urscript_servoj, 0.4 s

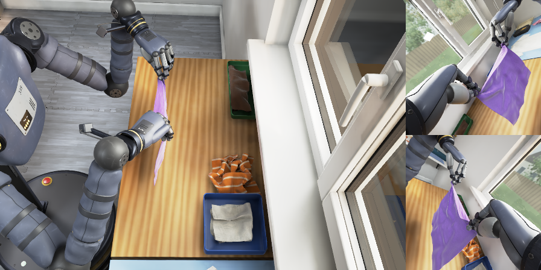R joints 54 33 -23 119 75 -81 3, 496 -77 1045, 21 35 -91, 48 78 40, 0, tips 11 52 122, 21 42 123, 0 56 127, -11 43 119, -27 49 110. L joints 45 6 8 127 -128 113 172, 494 142 1048, 31 -32 -89, -63 63 -45, 0, tips 13 -46 123, 22 -51 126, 9 -54 128, -11 -43 120, -28 -49 109. Torso joints 590. Base. Camera 577 -668 1846, 4 59 -80, 100 0 5
servoj([0.9451, 0.5746, -0.4005, 2.0786, 1.3107, -1.4089, 0.0451]) # right
rq_move(255) # right
set_thumb([0.011, 0.052, 0.122]) # right
set_index([0.021, 0.042, 0.123]) # right
set_middle([0.000, 0.056, 0.127]) # right
set_ring([-0.011, 0.043, 0.119]) # right
set_little([-0.027, 0.049, 0.110]) # right
servoj([0.7802, 0.1064, 0.1403, 2.2105, -2.2388, 1.9645, 3.0066]) # left
rq_move(255) # left
set_thumb([0.013, -0.046, 0.123]) # left
set_index([0.022, -0.051, 0.126]) # left
set_middle([0.009, -0.054, 0.128]) # left
set_ring([-0.011, -0.043, 0.120]) # left
set_little([-0.028, -0.049, 0.109]) # left
set_torso([0.590])
set_base([0.000, 0.000, 0.0000])

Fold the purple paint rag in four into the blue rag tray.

servoj([0.9542, 0.5719, -0.4002, 2.0702, 1.3194, -1.4145, 0.0391]) # right
set_thumb([0.020, 0.083, 0.103]) # right
set_index([0.018, 0.026, 0.114]) # right
set_middle([0.005, 0.040, 0.119]) # right
set_ring([-0.012, 0.043, 0.119]) # right
set_little([-0.027, 0.050, 0.110]) # right
servoj([0.7911, 0.0962, 0.1396, 2.2150, -2.2571, 1.9850, 3.0113]) # left
set_thumb([0.020, -0.081, 0.102]) # left
set_index([0.018, -0.027, 0.114]) # left
set_middle([0.005, -0.038, 0.119]) # left
set_base([0.000, 0.000, 0.0006])
